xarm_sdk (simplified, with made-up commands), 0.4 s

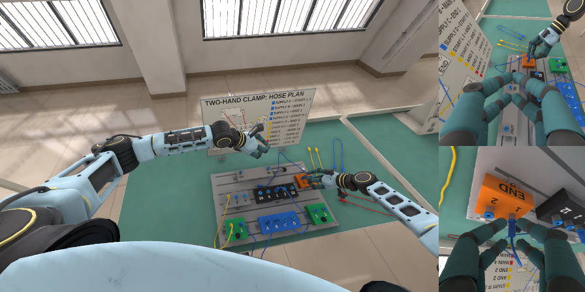R 508 -376 80, 38 45 -81, -76 64 0, 12, tips 19 -14 131, 19 14 131, -19 15 131, -19 -15 131. L 502 -99 278, 33 -73 -60, -91 -41 0, 0, tips 19 7 130, 19 -6 130, -19 -7 130, -19 6 130. Base. Camera 126 12 766, 58 11 -81, 18 -98 0
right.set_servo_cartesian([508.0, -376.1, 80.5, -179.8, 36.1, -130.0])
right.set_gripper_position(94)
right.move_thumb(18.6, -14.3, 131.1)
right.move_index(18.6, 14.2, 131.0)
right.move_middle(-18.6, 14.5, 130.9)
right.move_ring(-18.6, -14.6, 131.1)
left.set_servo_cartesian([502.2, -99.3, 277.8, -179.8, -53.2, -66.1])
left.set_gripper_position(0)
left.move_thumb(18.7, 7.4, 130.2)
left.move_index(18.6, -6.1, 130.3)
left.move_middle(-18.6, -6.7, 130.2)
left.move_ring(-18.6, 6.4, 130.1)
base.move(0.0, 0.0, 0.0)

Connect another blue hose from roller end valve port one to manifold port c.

right.set_servo_cartesian([508.0, -376.1, 80.4, -179.8, 36.1, -130.0])
right.set_gripper_position(0)
right.move_thumb(18.6, -5.4, 131.1)
right.move_index(18.6, 5.7, 131.0)
right.move_middle(-18.6, 6.1, 130.9)
right.move_ring(-18.6, -6.1, 131.1)
left.set_servo_cartesian([502.2, -99.3, 277.7, -179.8, -53.2, -66.1])
left.move_thumb(18.7, 4.3, 129.7)
left.move_index(18.6, -3.0, 128.8)
left.move_middle(-18.6, -2.5, 129.1)
left.move_ring(-18.6, 3.2, 128.7)
